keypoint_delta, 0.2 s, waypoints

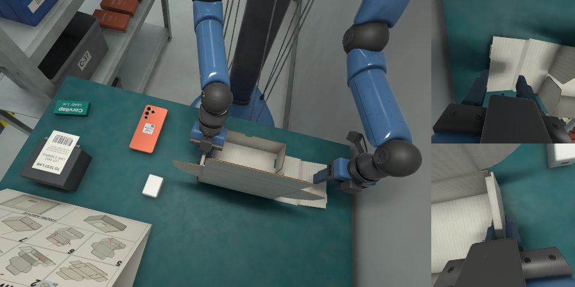R 27 664 223, -9 91 -40, -97 0 22, 14. L 387 610 146, -7 100 1, -97 -7 22, 54. Base. Camera 687, 9 92 38, 100 -10 0

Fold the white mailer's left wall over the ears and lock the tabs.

R498508500494499500502499498 L535508491539503491461498509 B500500500
